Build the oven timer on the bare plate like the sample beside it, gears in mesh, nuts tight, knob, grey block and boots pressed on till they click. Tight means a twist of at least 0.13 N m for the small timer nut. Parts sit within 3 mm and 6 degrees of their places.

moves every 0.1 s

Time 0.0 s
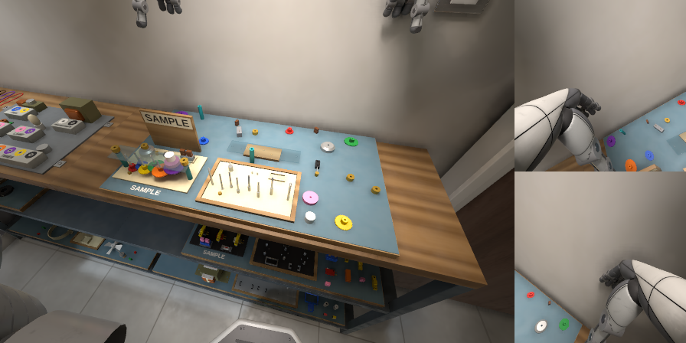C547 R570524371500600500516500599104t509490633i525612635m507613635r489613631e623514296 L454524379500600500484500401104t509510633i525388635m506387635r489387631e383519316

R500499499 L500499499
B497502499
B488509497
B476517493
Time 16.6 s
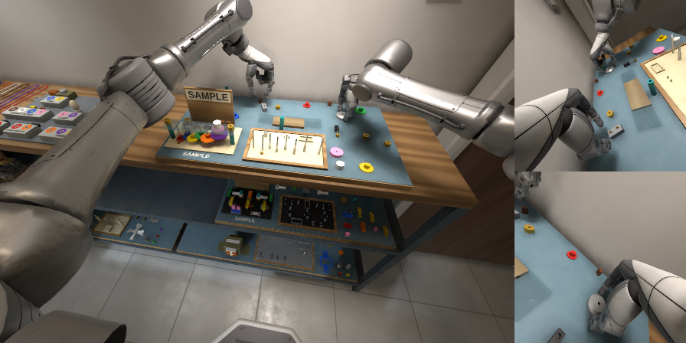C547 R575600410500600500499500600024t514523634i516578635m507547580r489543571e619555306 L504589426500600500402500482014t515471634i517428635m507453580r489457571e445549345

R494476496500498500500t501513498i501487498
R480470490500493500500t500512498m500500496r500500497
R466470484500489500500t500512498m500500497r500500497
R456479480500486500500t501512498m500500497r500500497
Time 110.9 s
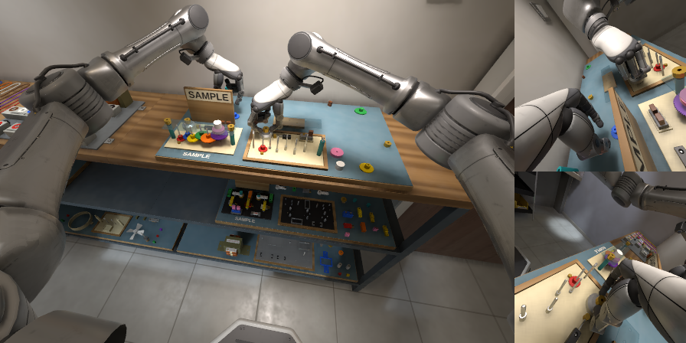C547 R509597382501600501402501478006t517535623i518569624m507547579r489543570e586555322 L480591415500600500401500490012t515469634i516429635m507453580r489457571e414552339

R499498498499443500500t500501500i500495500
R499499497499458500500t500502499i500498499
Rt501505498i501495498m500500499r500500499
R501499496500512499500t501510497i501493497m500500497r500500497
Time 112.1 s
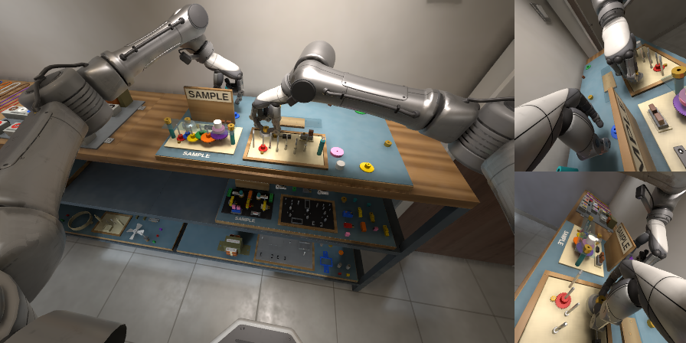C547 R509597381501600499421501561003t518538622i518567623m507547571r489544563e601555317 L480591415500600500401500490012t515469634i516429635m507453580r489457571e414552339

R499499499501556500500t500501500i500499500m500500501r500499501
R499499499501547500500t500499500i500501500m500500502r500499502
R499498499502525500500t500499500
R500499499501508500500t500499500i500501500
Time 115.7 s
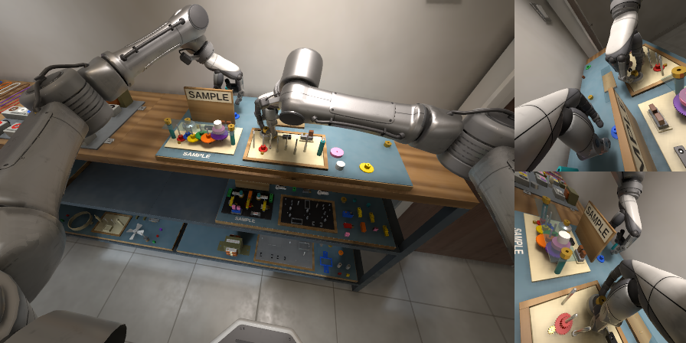C547 R509597381501600499444501583007t517535622i519569623m507547572r489544564e600558318 L480591415500600500401500490012t515469634i516429635m507453580r489457571e414552339

R501498499500445501500i500503500
R500498499500445501500
R500499499500445501500t500500501i499501500m500500506r500499505
R499498499499444501500t501504500i500496500m500500509r500499507
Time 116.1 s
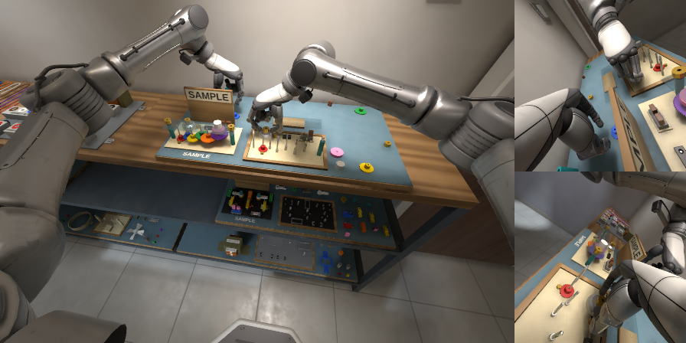C547 R509597382502600500404501528011t517532622i519572623m507547572r489544564e596555319 L480591415500600500401500490012t515469634i516429635m507453580r489457571e414552339

R499498498499443501500t501505500i500496501r500500506
R499499498499442501500t501505500i500496501
R499499498499442500500t500500499i500496500
R498499497499458500500t500501499i500498499
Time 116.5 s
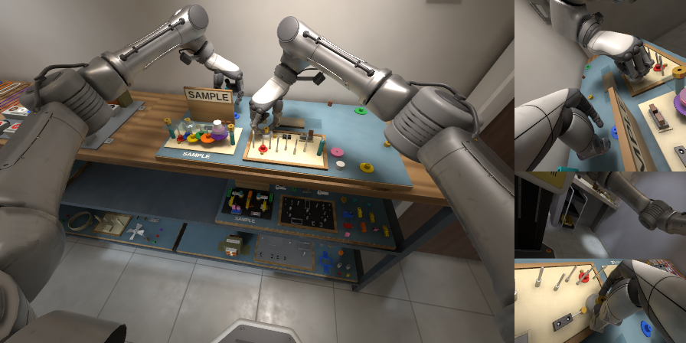C547 R509597382500600501420500440005t517536622i518568624m507547580r489543571e571552325 L480591415500600500401500490012t515469634i516429635m507453580r489457571e414552339

R499499496t500505499i501495498m500500498r500500498
R502499497500512499500t501510498i501494497m500500496r500500497
R502499497500538499500t501510497i501493497r500500497e552511494
R502499497500553500500t501510497i501492497m500500496r500500497
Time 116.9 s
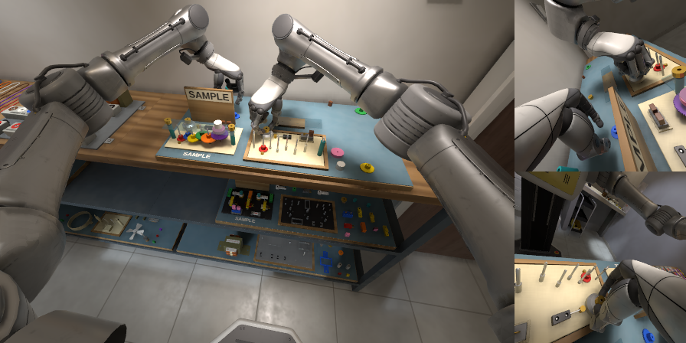C547 R509597382501600500415501448004t517537622i518566623m507547577r490544569e575553325 L480591415500600500401500490012t515469634i516429635m507453580r489457571e414552339

R501499497500557501500t501509497m500500497r500500497
R500499497501557501500t501509497m500500497r500500497e554503484
R500499497501556501500t501509497m500500497r500500497
R500499496501554501500e528501489
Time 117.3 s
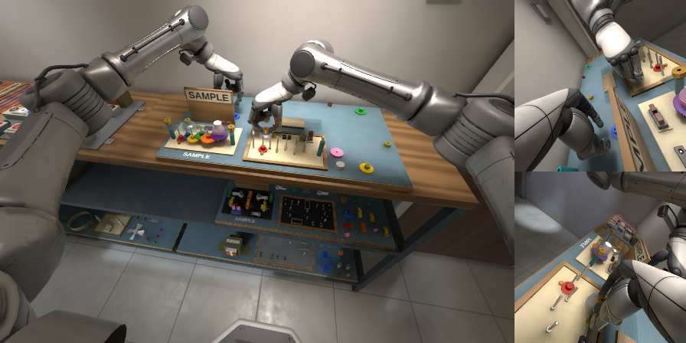C547 R509598382502600500404502528004t517537622i518566623m507547573r490544565e597554319 L480592415500600500401500490012t515469634i516429635m507453580r489457571e414552339

R499499497501552502500t501509497m500500497r500501497e514513493
R499500497501553501500t500505498i501495498m500500499r500500499
R499499498501555501500t500501500i500499500m500500501r500500501
R499499498501547500500t500499500i500500499m500500502
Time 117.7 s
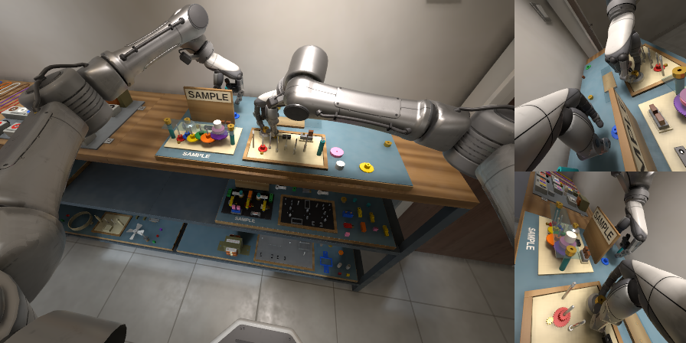C547 R509597381500600499442501581004t517537622i518567624m507547571r490544563e599557318 L480591415500600500401500490012t515469634i516429635m507453580r489457571e414552339

R499499498502526500500t500499500i500500499
R500499499501497500500t500499500i500501500
R501500499500468500500t500499500i500501500
R502499499500451500500t499496500i499503500
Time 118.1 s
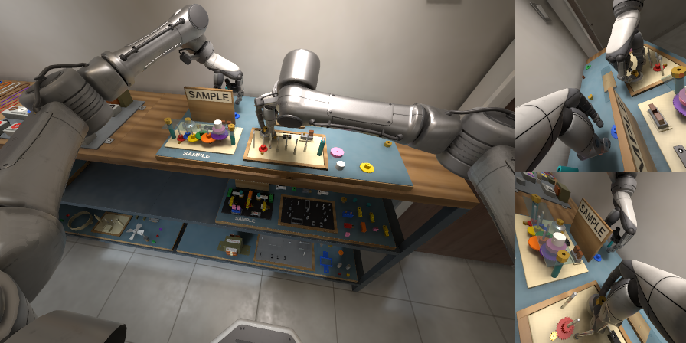C547 R508597381500600500452501588006t517535622i518568623m507547573r490544564e599558318 L480591415500600500401500490012t515469634i516429635m507453580r489457571e414552339

R502499499500445500500
R501499500500445500500i500503500
R500499500500446501500t500498500r500500501
R499498499500445501500t500503500i500499501m499500508r500500507
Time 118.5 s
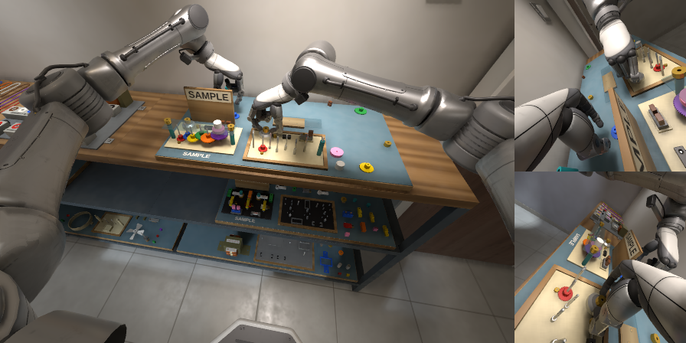C547 R509597382501600500404501528011t517531622i518571623m507547573r490544565e598554319 L480591415500600500401500490012t515469634i516429635m507453580r489457571e414552339

R499498498499443501500t501505500i500497501
R499499498499442501500i500496501
R499499498499442500500t501505500i501495500
R499499497499449500500t500501500i501495500
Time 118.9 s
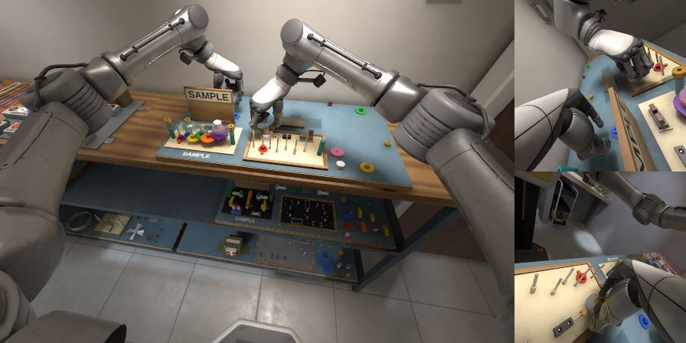C547 R509597382500600501409500458007t517535623i518570624m506547580r490544571e575553325 L480591415500600500401500490012t515469634i516429635m507453580r489457571e414552339

R500499496499470500500i501494500
R500499496500496499500t500504499i500498499
R502499498500526498500t501509498i500496498m500500498r500500498e533507496
R502500498500547499500t502512496i501493496m500500496r500500497
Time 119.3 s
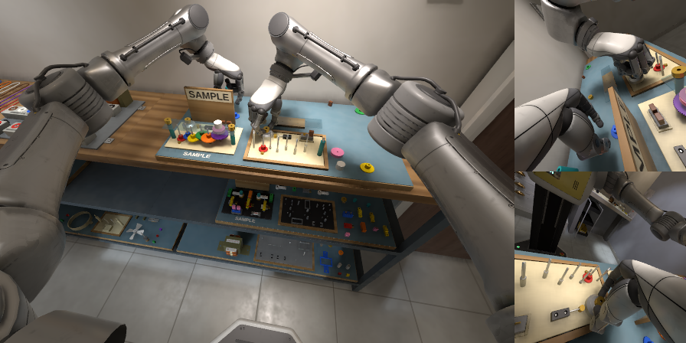C547 R509597382501600500420501440005t517535623i519566624m506547580r489544571e571552325 L480592415500600500401500490012t515469634i516429635m507453580r489457571e415552339

R502500497500556500500t501512496r500500497e568512486
R501499497501557501500t501511496i501491496m500500497r500500497
R500499497501556501500t501511497m500500497r500500497
R500499497501555502500t501510497m500500497r500500497
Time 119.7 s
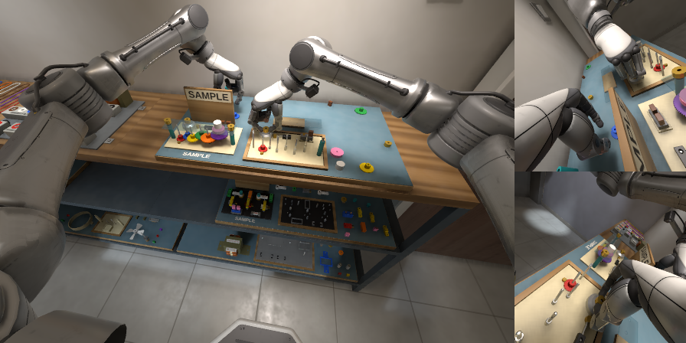C547 R509597382502600500401502517003t517537623i518566623m507547575r490544567e596554319 L480591415500600500401500490012t515469634i516429635m507453580r489457571e414552339

R499500497501554502500t501510497m500500497r500500497e520511491
R499499498501553501500t501508497i501493497
R499499498501554501500t500503499i500497499m500500501r500500501
R499499498501553500500t500499500i500499500
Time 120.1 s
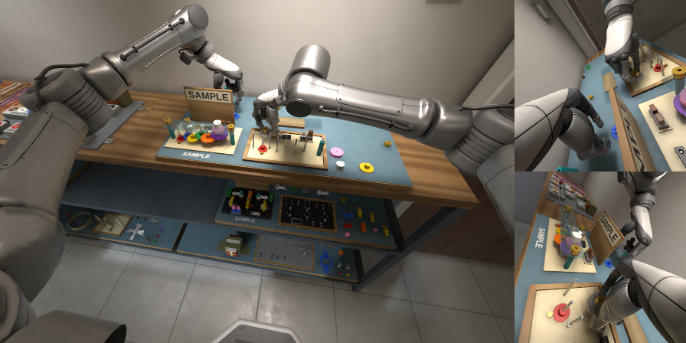C547 R509597381500600499442501581004t517537623i518567623m507547573r490544564e600557317 L480591415500600499401500490012t515469634i516429635m507453580r489457571e414552339

R499499499501536500500i500501500
R500499499502515500500t500499500
R501499499501504500500t500499500i500501500
Rt500498500i500503500
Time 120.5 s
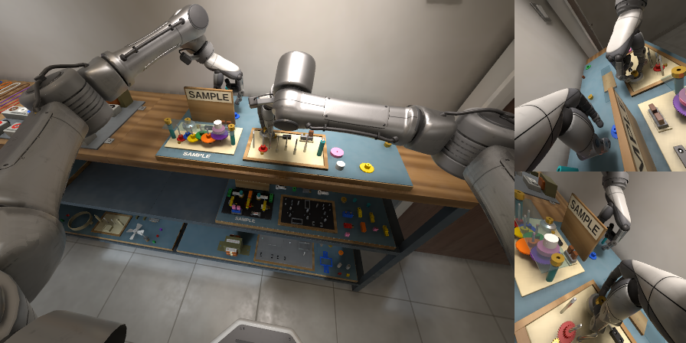C547 R508597381499600500471500596006t517535623i518568624m507547574r490544566e597559319 L480591415500600500401500490012t515469634i516429635m507453580r489457571e414552339

Rt499496500i499504500
hold
R501499499500497499500t500497500i500501500m500500503r500500503
R501500499500479499500i500499500m500500504r500499504
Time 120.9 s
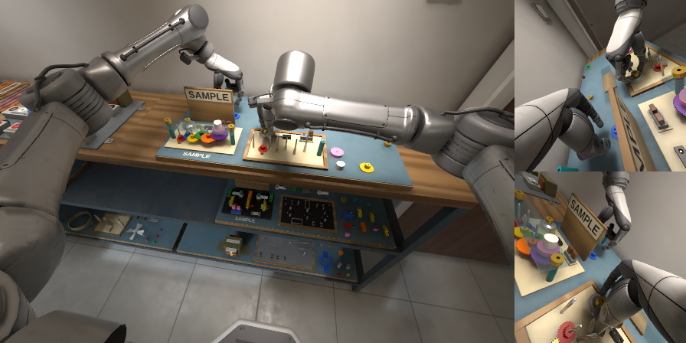C547 R508597381500600500470500595012t516531623i518572624m507547575r490544566e597558319 L480591415500600500401500490012t515469634i516429635m507453580r489457571e414552339

R501500499500458500500t500499499m500500504r500500504
R502499499500447501500r500500502
R502499499500445501500
R501499499499445501500i500498500
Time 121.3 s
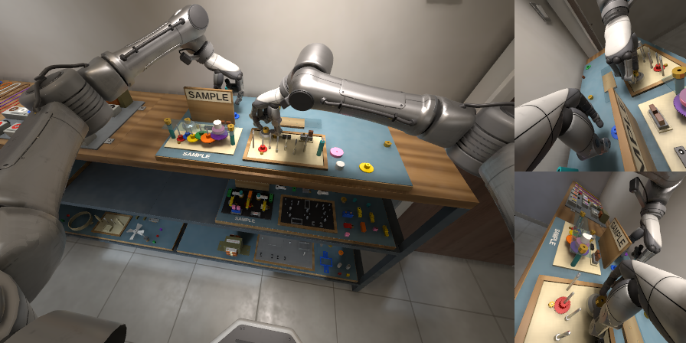C547 R509598381501600500416501555013t516530622i518572624m507547579r490544570e601555317 L480591415500600500401500490012t515469634i516429635m507453580r489457571e414552339

R500498499499445501500i500499499m500500502r500500501
R499498498499444501500t500504500
R499498498500443501500
R499498498500442501500t501504500
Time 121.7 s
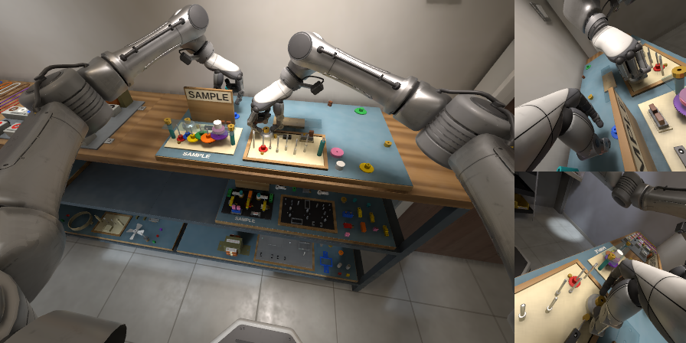C547 R509597382501600501403501478010t517533622i518572623m507546580r490544571e586555322 L480591415500600500401500490012t515469634i516429635m507453580r489457571e414552339

R499498498499443500500t501504500i500500501
R499499497499459500500t501504500
R499499496499482499500t501504500
R501499497500512499500t500503499i500497499m500501499
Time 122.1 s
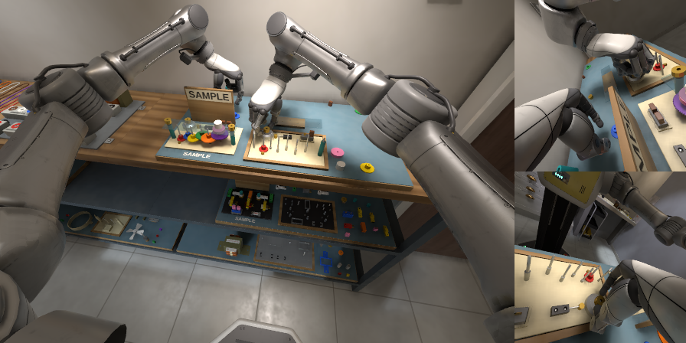C547 R509597382499600500430499428008t517535623i518572624m507546580r489544571e565551326 L480591415500600500401500490012t515469634i516429635m507453580r489457571e415552339

R502499497500538499500t501506498i501494497m500500497r500500498e552511494
R502499497500553500500t501509496i502491496m500500496r500500497
R501499497500557500500t500509497i501492497r500500497
R499499496500557501500t501508498m500500497r500500497
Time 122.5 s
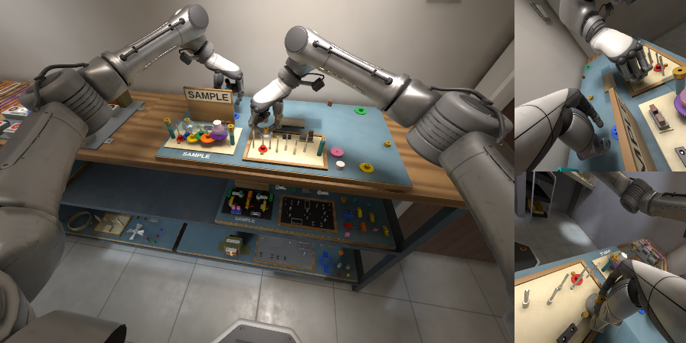C547 R509597382502600500401502486004t518537621i519567622m507547576r490544568e588554322 L480591415500600500401500490012t515469634i516429635m507453580r489457571e414552339

R499499497501556501500t500508498m500500497r500500497
R499499496501555502500t501508498m500500497r500500497e528502489
R499499497501553502500t501509497i501494498m500500497r500500497e514513493
R499499497501553501500t500505499i500496499m500500499r500500499
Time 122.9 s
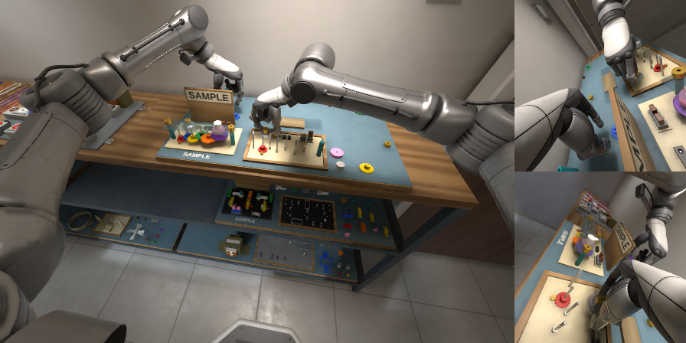C547 R509598382501600499416501554003t518537622i518568622m507547573r490544565e601556317 L480592415500600500401500490012t515469634i516429635m507453580r489457571e414552339

R498499498501555501500t500500499i500499500m500500501r500500502
R498498498501547501500t500499500i500500499m500500502
R499499499502526500500t500499500
Rt500499500i500501500
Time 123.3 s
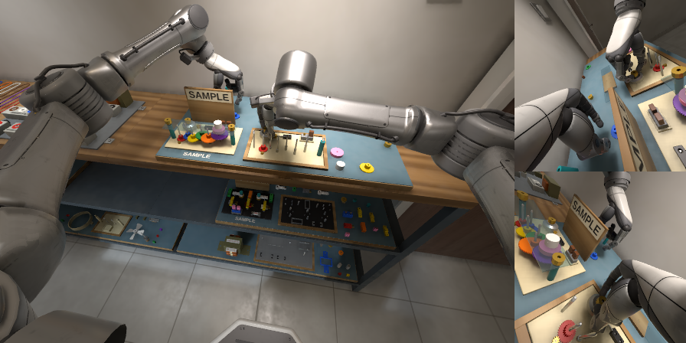C547 R509597381500600500470500595005t517536622i518568622m507547574r490544566e597559319 L480591415500600500401500490012t515469634i516429635m507453580r489457571e414552339

Rt500499500i500501500
R501499499500500500500t500498500i500502500
hold
Ri500500501
R501498498t500498500m500500503r500500502
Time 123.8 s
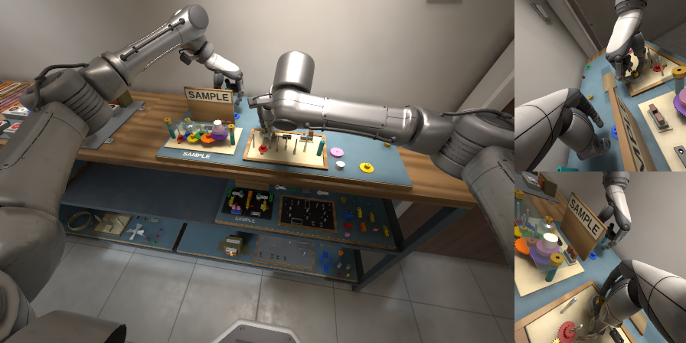C547 R508597382500600500471500596008t517534622i518570622m507547574r490544566e596559319 L480591415500600500401500490012t515469634i516429635m507453580r489457571e414552339

R502496499t500498500m500500505r500500503
R503495499500490500500r500500504
R502497499499468500500t500499500
R501499499499452500500t501503500i500498500m500501502r500500502
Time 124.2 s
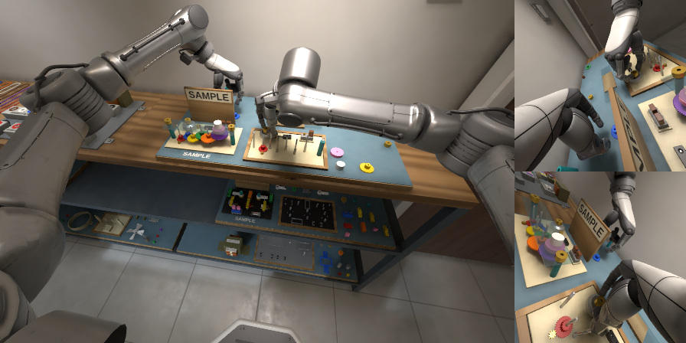C547 R509596381501600499452501588010t517532622i518570623m507546579r490544570e599558318 L480591415500600500401500490012t515469634i516429635m507453580r489457571e414552339

R501499500500446501500t501504500i500496500
R500498500501454502500t501504500
R499497499501475502500t501504500i500501500
R499498498500492501500t500503499i500497499
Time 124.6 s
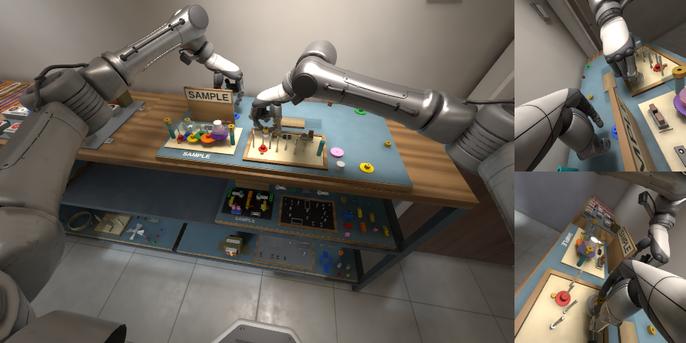C547 R509596382500600501411500545006t517535622i518568623m507547580r489544571e601555317 L480591415500600500401500490012t515469634i516429635m507453580r489457571e414552339

Rt502517494i503484493m500500498r500500498
R500499499t503529486i506472484m500500496r500500497
Rt504534482i507470479r500500497
R501499499500508500500t504534481m500500497r500500497
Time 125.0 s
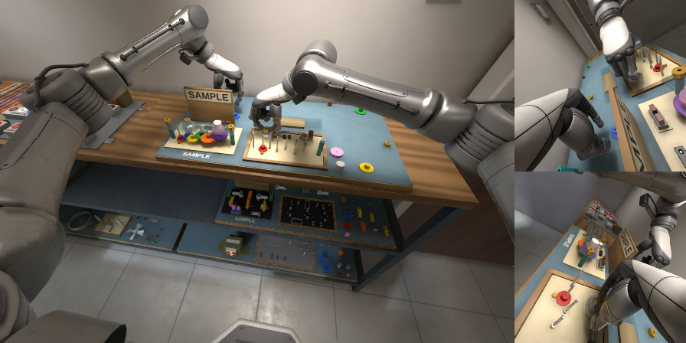C547 R509596382500600500410500544003t517537622i519565623m507547577r490544569e600555318 L480591415500600500401500490012t515469634i516429635m507453580r489457571e414552339

R501500499500528500500t504535481i507469479m500500497r500500497
R501500499500546500500t505534481i507469479m500500497r500500497
R501500499500554500500t504533483i506470481m500500497r500500497
R501500499500549500500t502523490i504479488r500500499
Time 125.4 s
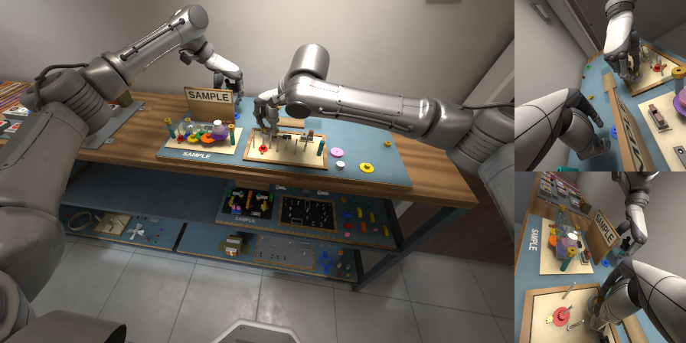C547 R509596382500600500439500579003t518537622i519566623m507547573r490544565e600556318 L480591415500600500401500490012t515469634i516429635m507453580r489457571e414552339

R501499499501529500500t501505498i501494498m500500501r500500501
R501500498501511500500t500499500i500501500m500500502r500500502
R502500498
Rt500499500i499501500
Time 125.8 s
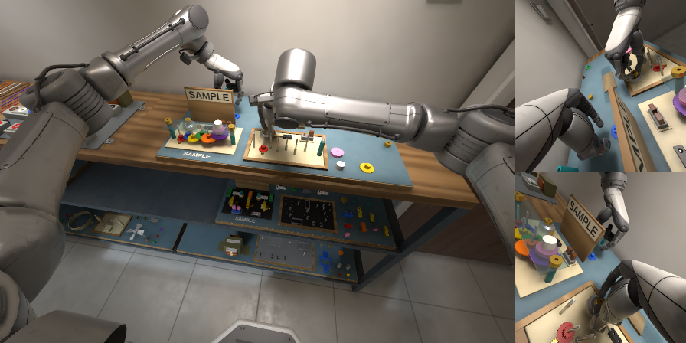C547 R509596382500600500471500596005t517536622i519567623m507547574r490544566e597557319 L480591415500600500401500490012t515469634i516429635m507453580r489457571e414552339

Rt500499500i500501500
Rt499497499i499502499
Ri500502499
hold
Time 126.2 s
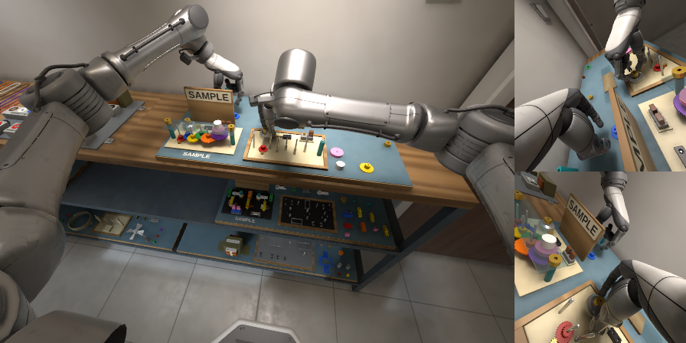C547 R509596381500600500471500596009t517533622i518569622m507547574r490544566e597557319 L480591415500600500401500490012t515469634i516429635m507453580r489457571e414552339

Rt500498500i500501500m500500502r500500502
Ri500500501m500500504r500500503
Rt500499501m500500504r500500504
R500499499500493500500m500500503
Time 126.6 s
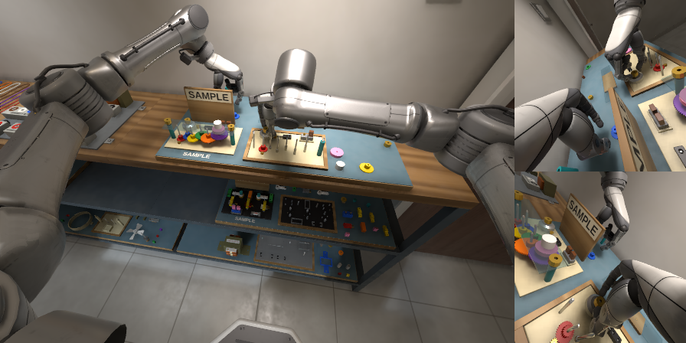C547 R509596381500600500470500595011t517531622i519570623m507547578r490544570e597557319 L480591415500600500401500490012t515469634i516429635m507453580r489457571e414552339

R500499499500473500500i499500500m500500502
R501500499499454500500t500502500i499498500m500500502r500500501
R502499500500447500500t501505500i500496500
R500497500500451501500t501505500
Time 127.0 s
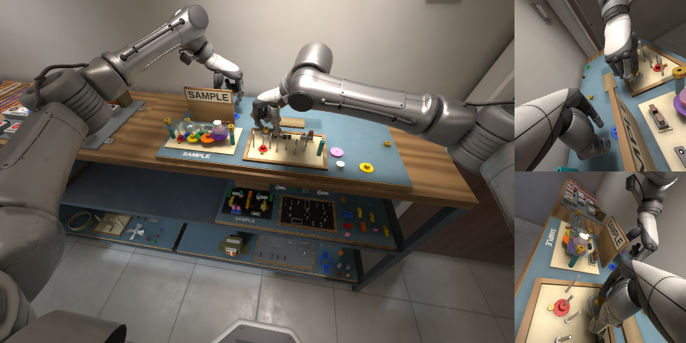C547 R509597382501600500425501566008t517533622i518568624m507547580r489544571e601555317 L480591415500600500401500490012t515469634i516429635m507453580r489457571e414552339

R500497500500470502500t501505500i501495500
R500497499500489502500t500501500i500499500
Rt501516494i502486493m500500498r500500498
Rt503528486i505475484m500500496r500500497
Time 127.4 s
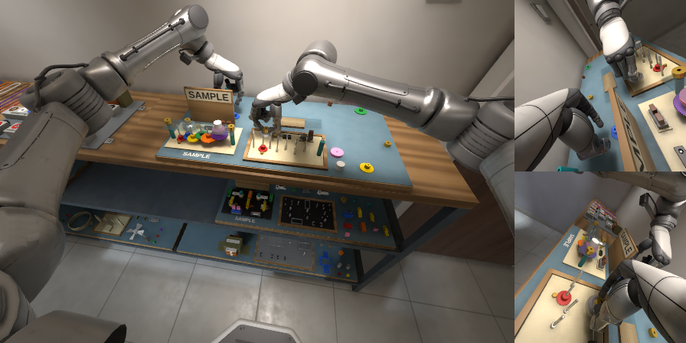C547 R509596382500600500410500544003t517537622i518566623m507547579r489544570e601554317 L480591415500600500401500490012t515469634i516429635m507453580r489457571e414552339

Rt504535480i507469477r500500497
R500498499500505500500t504534481i507469478m500500497r500500497
R501498499500524499500t504535481i507468478m500500497r500500497
R501499499500543499500t504532483i506470480m500500497r500500497
